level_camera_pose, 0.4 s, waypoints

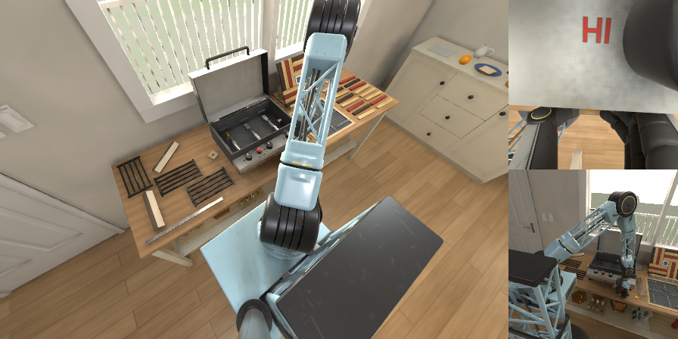R 229 932 674, -2 100 0, 83 2 56, 26, tips 0 -24 176, 30 25 178, 0 25 178, -30 24 178. Base. Camera 956, 0 85 53, 100 0 0
R557733418498600500583502556026t500500500i500500500m500500500r500500500 B500500500

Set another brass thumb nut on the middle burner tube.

R556734418497600499582503556009t500509500i500492500m500492500r500496500
